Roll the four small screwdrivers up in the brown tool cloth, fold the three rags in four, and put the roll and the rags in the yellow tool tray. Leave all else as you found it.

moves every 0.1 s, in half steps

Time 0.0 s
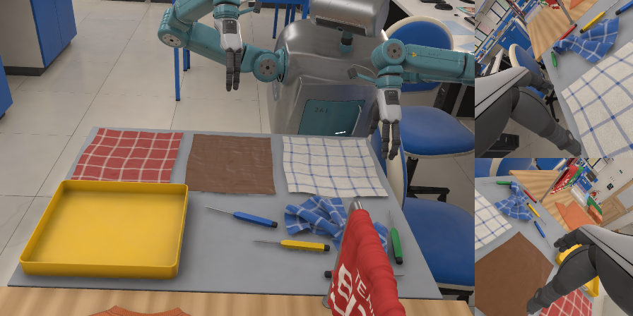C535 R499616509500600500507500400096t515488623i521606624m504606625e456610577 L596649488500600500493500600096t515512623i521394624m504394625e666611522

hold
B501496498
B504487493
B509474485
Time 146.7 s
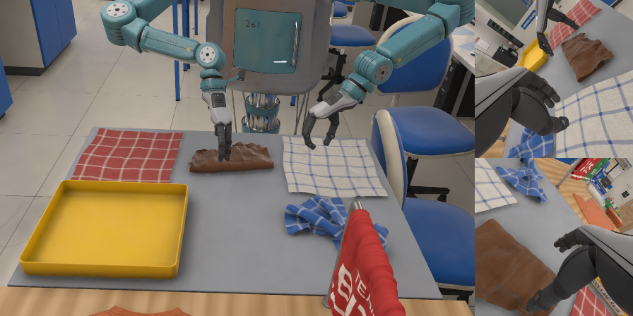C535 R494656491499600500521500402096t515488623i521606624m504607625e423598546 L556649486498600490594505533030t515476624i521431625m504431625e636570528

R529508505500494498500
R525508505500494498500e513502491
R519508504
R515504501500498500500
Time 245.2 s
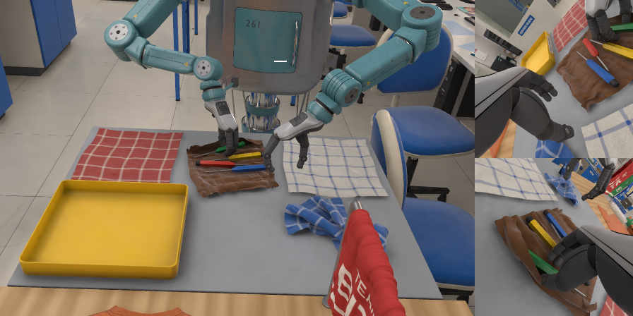C535 R497670508500600500542500409026t515526625i521567625m504567625e420616561 L533654466498599485597506524061t515491624i521415625m504415625e613583515

R500500500
hold
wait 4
Rt500502500i500499500m500498500
Rt500505500i500496500m500495500
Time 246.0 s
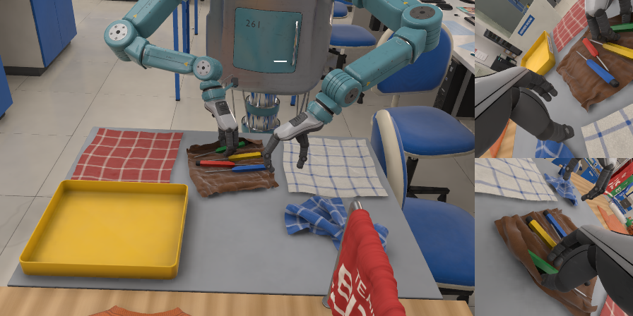C535 R497670508500600500542500409026t515526625i521567625m504567625e420616561 L533654466498599485597506524061t515491624i521415625m504415625e613583515

Rt500505500
Rt500505500i500495500m500495500
Rt500505500i500495500m500495500
Rt500500499i500495500m500500499
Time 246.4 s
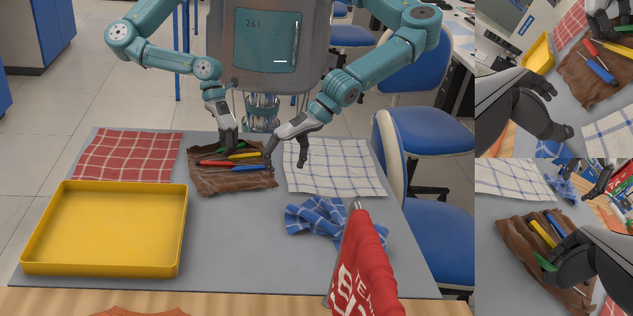C535 R497670508500600500542500409016t515531625i521562625m504562626e420616561 L533654466498599485597506524061t515491624i521415625m504415625e613583515

Rt500499499i500495500m500501499
Rt500506498i500498499m500497499
Rt501512498i500496498m500495499
Rt501516497i500493497m500494499
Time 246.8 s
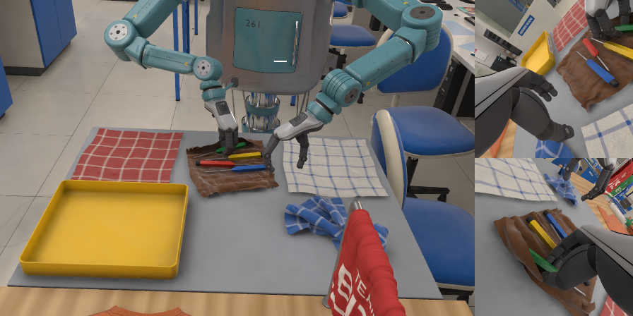C535 R497670508500600500542500409015t515531624i521561625m504562625e420616561 L533654466498599485597506524061t515491624i521415625m504415625e613583515

hold
hold
R498500502t501514496
Rm500494498
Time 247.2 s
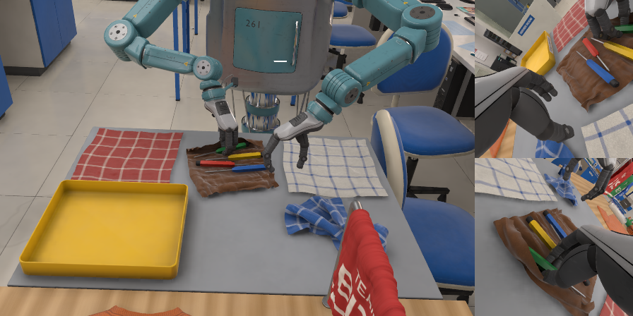C535 R497670508500600500542500409014t515532625i522561625m504561626e420616561 L533654466498599485597506524061t515491624i521415625m504415625e613583515

hold
hold
hold
hold
R500496498
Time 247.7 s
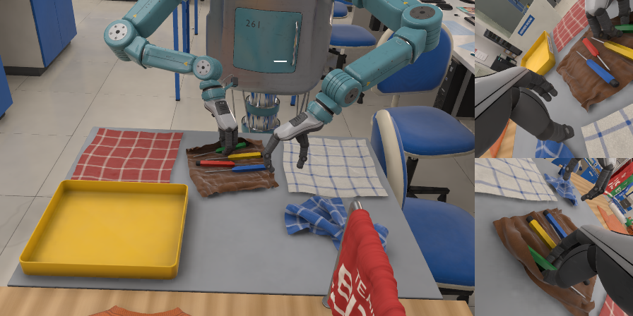C535 R497670508500600500542500409014t516532625i522561625m504561626e420616561 L533654466498599485597506524061t515491624i521415625m504415625e613583515

R501494496
R500490492
R502488489
R502486489500506500500
